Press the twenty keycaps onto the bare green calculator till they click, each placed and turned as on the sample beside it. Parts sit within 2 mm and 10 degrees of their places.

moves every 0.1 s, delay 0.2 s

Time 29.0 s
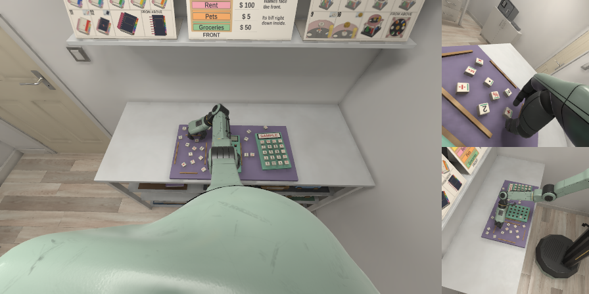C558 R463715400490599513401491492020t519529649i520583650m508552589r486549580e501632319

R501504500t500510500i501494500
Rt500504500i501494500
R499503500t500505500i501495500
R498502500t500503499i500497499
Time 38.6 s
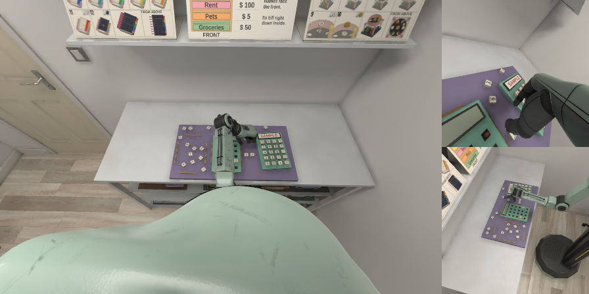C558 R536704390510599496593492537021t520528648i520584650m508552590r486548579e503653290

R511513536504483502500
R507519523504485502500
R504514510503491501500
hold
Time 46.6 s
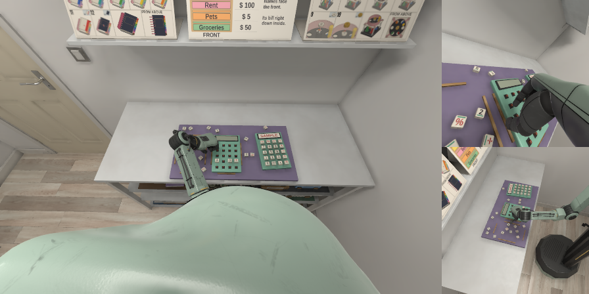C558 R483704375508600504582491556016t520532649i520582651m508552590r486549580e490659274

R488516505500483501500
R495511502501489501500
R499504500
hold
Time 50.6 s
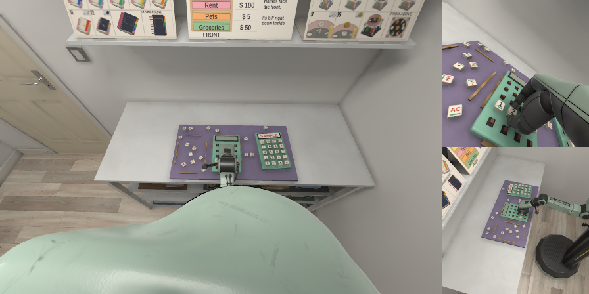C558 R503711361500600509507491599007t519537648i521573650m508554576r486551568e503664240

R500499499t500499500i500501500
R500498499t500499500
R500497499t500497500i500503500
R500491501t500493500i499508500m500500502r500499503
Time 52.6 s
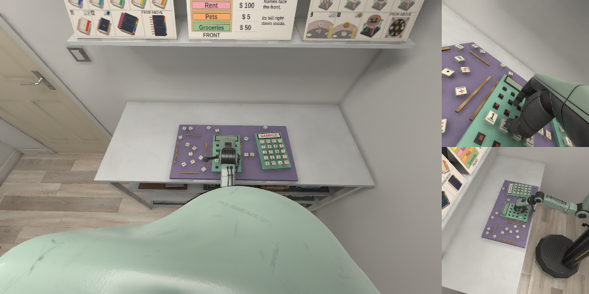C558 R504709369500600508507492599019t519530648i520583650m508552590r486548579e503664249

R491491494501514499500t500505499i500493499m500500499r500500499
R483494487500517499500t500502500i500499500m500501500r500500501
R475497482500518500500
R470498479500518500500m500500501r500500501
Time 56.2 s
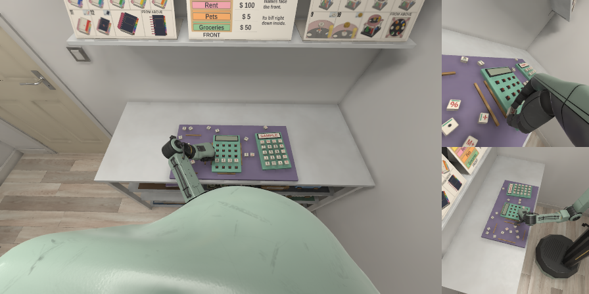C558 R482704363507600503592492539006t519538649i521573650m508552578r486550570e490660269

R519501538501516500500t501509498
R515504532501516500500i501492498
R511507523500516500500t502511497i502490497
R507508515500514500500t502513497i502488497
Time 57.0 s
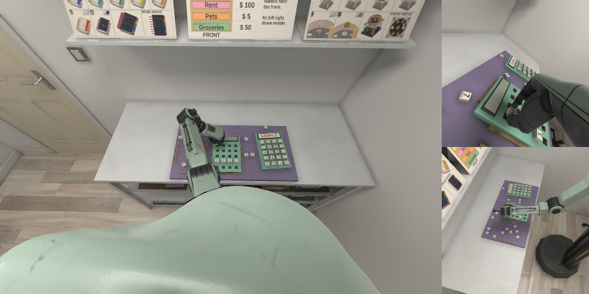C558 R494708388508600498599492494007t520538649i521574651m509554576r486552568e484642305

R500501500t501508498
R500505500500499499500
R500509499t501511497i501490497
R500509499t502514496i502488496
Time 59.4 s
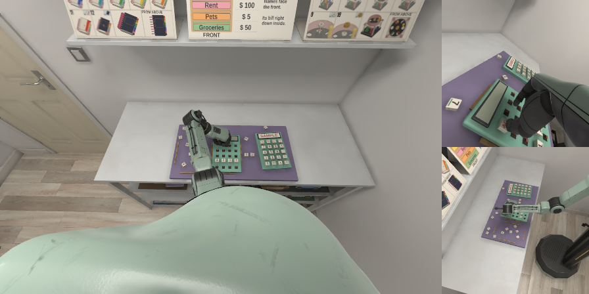C558 R501709388508600500599492495020t518529649i520583650m508552588r486548579e487645303

hold
R501499499t503500500
R500491499t503499500i500501500
R492488498500497499500t501499500
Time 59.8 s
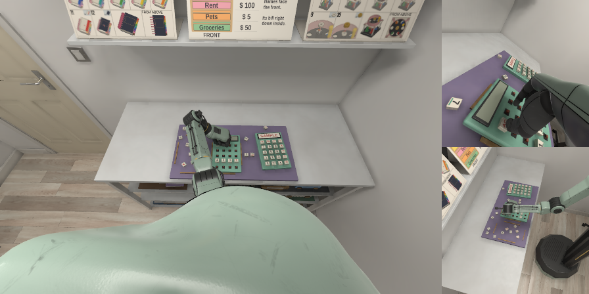C558 R501709388508600500600492495019t518530648i520583650m508552589r486548579e488645302

R482489495500495499500t499499500
R468493490500494499500
R457496487500494500500i500499500
R453498486500494500500
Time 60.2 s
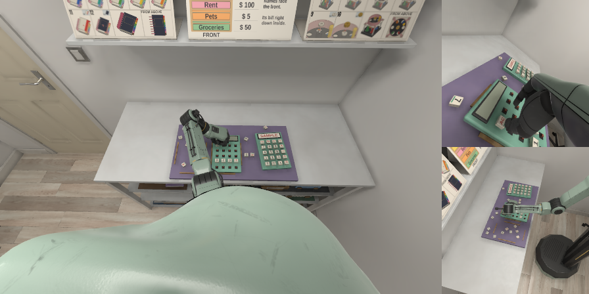C558 R499705386508600500600492498020t521529648i520584650m508552589r486548579e486646299

R452499486500494500500
R452500486499494500500
R453501485499494500500
R453502486500494501500
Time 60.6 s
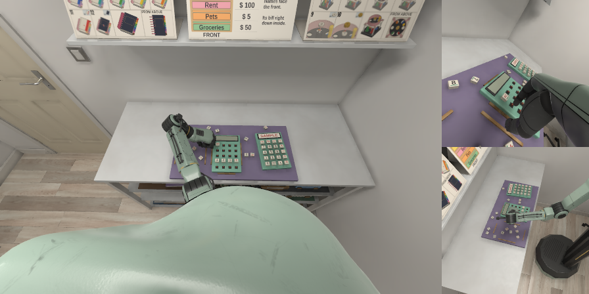C558 R478703380509600502599491508020t520529648i520584650m508552589r486548579e479648295

R454505487500494501500
R464513490500494501500
R477520493500494501500
R490515496
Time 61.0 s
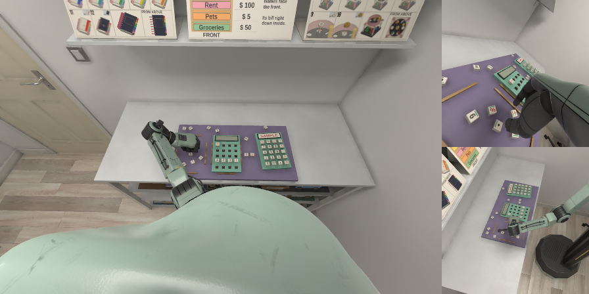C558 R457705374509600502598490517020t520529648i520584650m508552589r486548579e470646292

hold
hold
hold
R506506506499500500500
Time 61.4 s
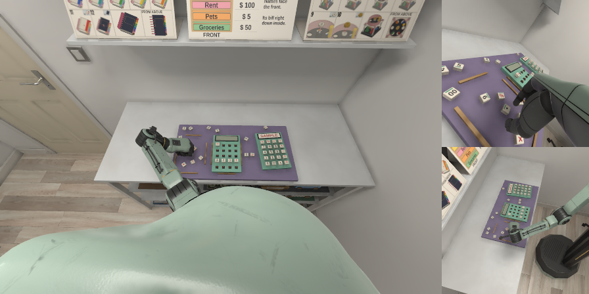C558 R451710372509600503597491522020t520529648i520584650m508552589r486548579e468646291

R512511511t500501500
R511514509t500502500i500499500
R506514503t500506499i500495499m500500498r500500498
R502512500t500502500i500498500m500500501r500500501
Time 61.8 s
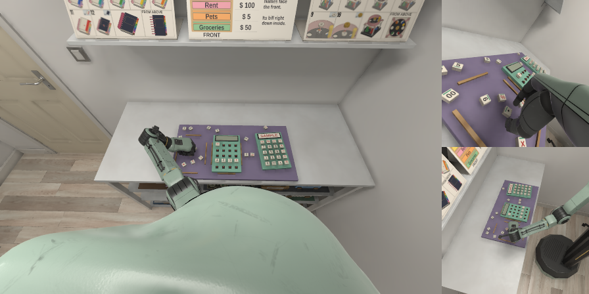C558 R453713374509600502597491522020t520529648i520584650m508552589r486548579e469645293

R500508500t500504500i500496500m500500501r500500501
R500504500t499505501i500494501r500500501
Rt500508501i501491501
Rt500504499i500496499m500500499r500500499
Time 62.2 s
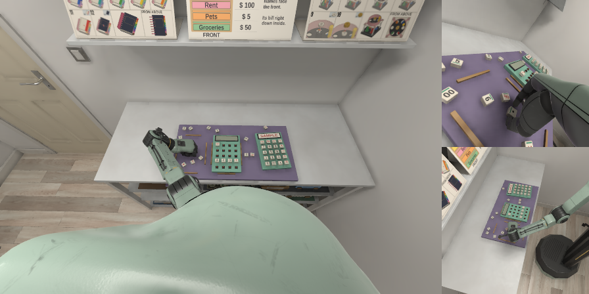C558 R455718375509600502597491522015t520533648i520581650m508552589r486548580e469644294

R502501499t501513497i502489497m500500496r500500497
R502498499t502519495i502485495r500500496
R501491500m500500496
R500479500t501515496m500500496r500500496
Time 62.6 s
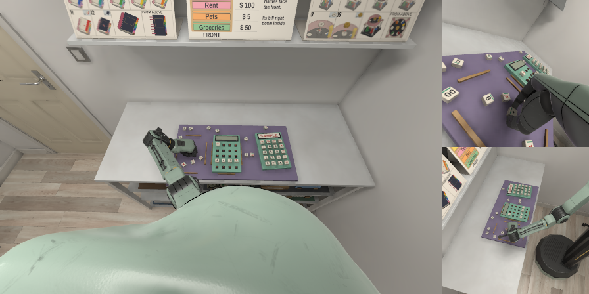C558 R455718375508600502597492522008t519537648i521574649m508552589r486548579e469644294

R500471500500499500500m500500496
R500475499499492500500m500500496r500500497
R502483499499485500500m500500496r500501497
R503491499500482500500
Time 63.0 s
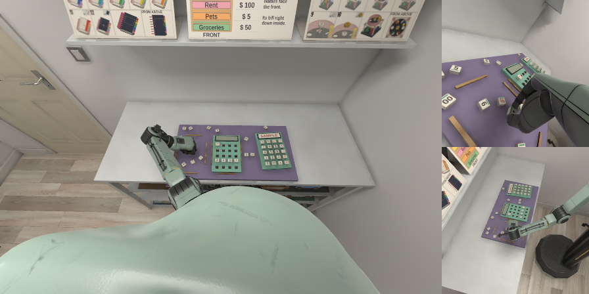C558 R455710375508600502597491523006t519539649i521574650m508553583r486548574e470646292

R504496498500482500500m500500496r500501497
R506499497500482499500
R508499497501481500500m500501497r500501497
R509499496501481500500
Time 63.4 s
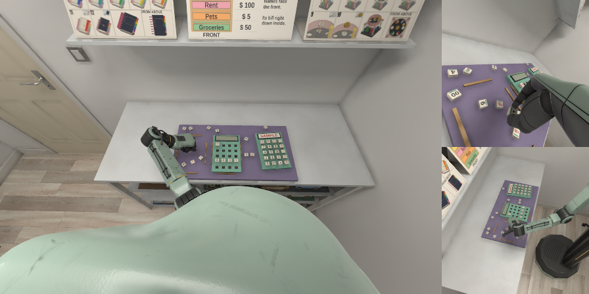C558 R456705375507600503588492547006t519539649i521574650m508553579r486549571e475652284

R510499495500482500500
R511499495500482500500r500502499
R513499495501482500500
R515499494501482500500
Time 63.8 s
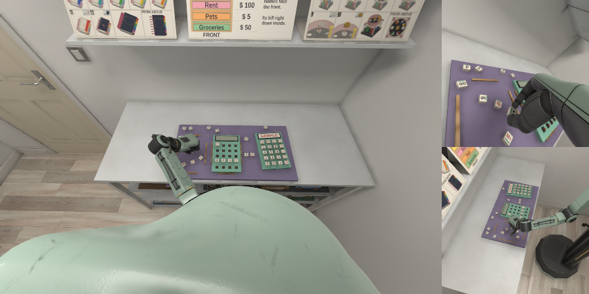C558 R459704373507600505571492570006t519539649i521574650m508554576r486550568e484658274

R516499493500482500500
R518499493500482501500
R519499493500482501500
R519499493501481500500
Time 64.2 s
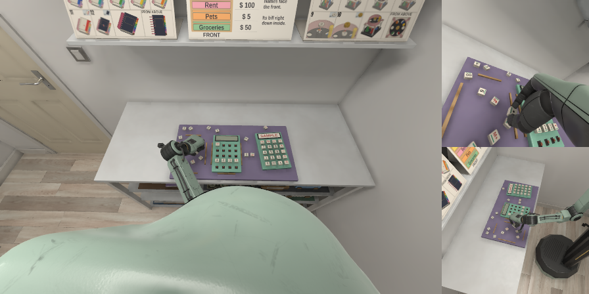C558 R466704371505600507549491587006t519539649i521574650m508554576r486552567e493662263

R519500492501481500500
R520500492500482500500
R520500492500482500500
R520500492500482500500
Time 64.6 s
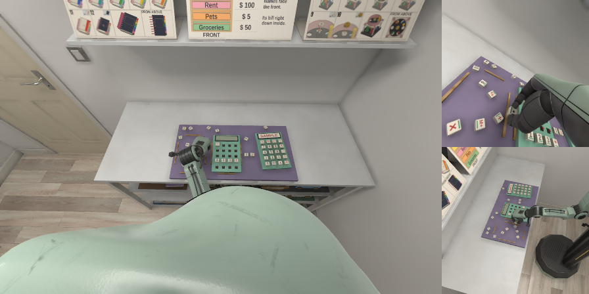C558 R474703367502600508522491597006t519539649i521574650m508554576r486552567e500664253

R520500492500482500500
R520500492500482500500
R519500493500482500500
R519500493500482500500
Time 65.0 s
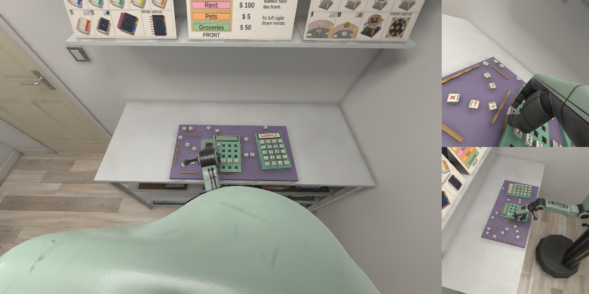C558 R483703364500600508494492599006t519539649i521574650m508554576r486552567e503664246

R520501493500481500500
R520501492500481500500
R520501493500482500500
R519501493499482500500
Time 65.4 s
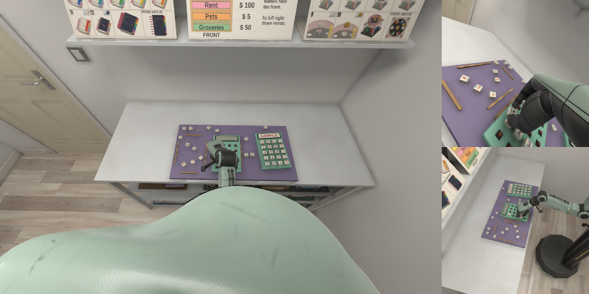C558 R491703361497600509466491594006t519539649i521574650m508554576r486552567e503664245

R519501493499481500500
R518501494499481499500
R517502494499482499500t503515495
R515502495499482500500
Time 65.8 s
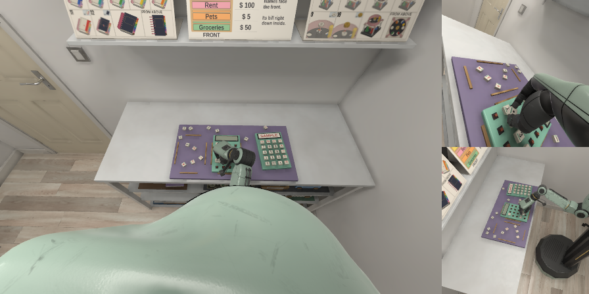C558 R499704357495600508441490580006t519539649i521574650m508554576r486552567e504664249

R513501495499482500500
R512501496499482500500
R510502497499481500500
R509502497499481499500
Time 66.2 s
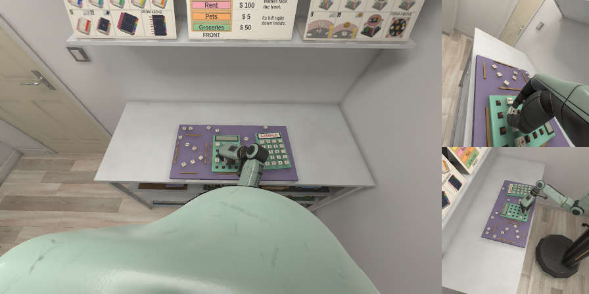C558 R505704355493600506423491563006t519539648i521574650m508554576r486552567e508663257

R508502497499482499500
R506504498499482500500
R505506499499482500500
R503506500500482500500
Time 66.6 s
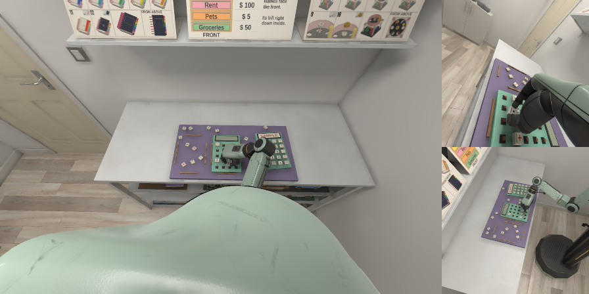C558 R510705353492600504408491539006t520539648i521574650m508554576r486552567e512661266

R502504500500483500500
R501502500499489500500
hold
hold
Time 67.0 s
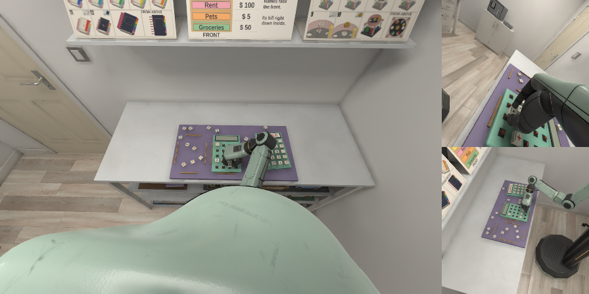C558 R512707352491600502401491509006t520539648i521574650m508554576r486552567e515659275

hold
R500504499500500499500
R500509499500499499500
R500510499t501514496i502485495
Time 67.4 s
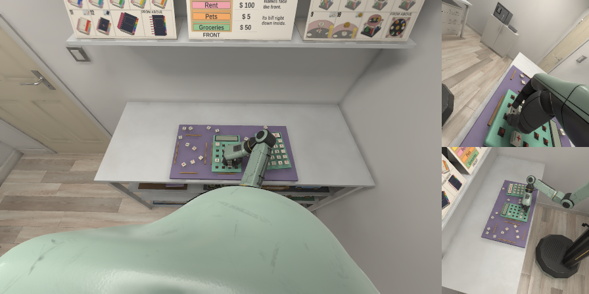C558 R512708353491600501401491506006t520539648i521574650m508554576r486552567e516658276

R500507500t501511497i502488496
R500504500t500504499i500496499
R500501500t501500500i500501500
R500499500t501500500
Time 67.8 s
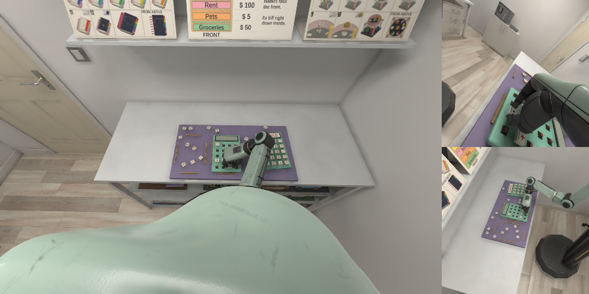C558 R512711352492600500400492505006t519539648i521574650m508554576r486552567e515658276

R501498500t501500500i500501500
R501498500t500499500i500501500
R501497500t500497500i500503500
R499491500t500492500i499507500m500499503r500498503
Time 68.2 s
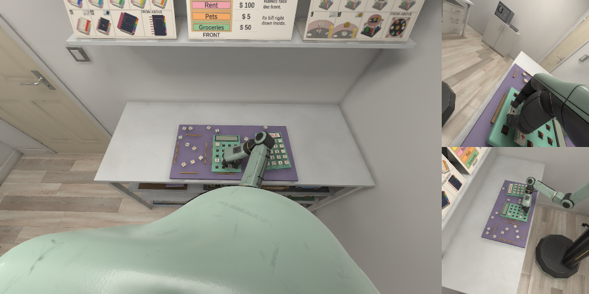C558 R512711352492600501400492505009t520537649i521576650m508554576r486552567e516658276

R495487500i499506500m500497505r500497507
R485492503t500495500m500499508r500497508
R479499505t500499500m500500507r500498508
R485506504m500500503r500499506
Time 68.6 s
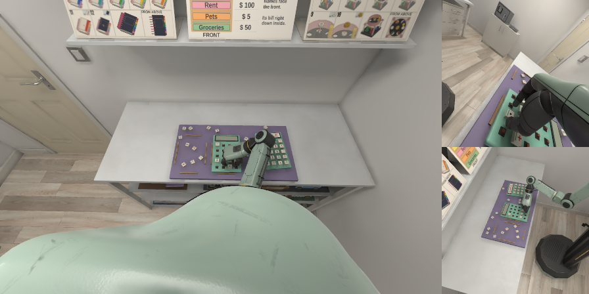C558 R511708352492600501400492505017t520531649i520582650m508552579r486550570e515658276

R495509501i500499500m500500503r500500504
R498503500m500500503
R497499499
R497502500m500500503
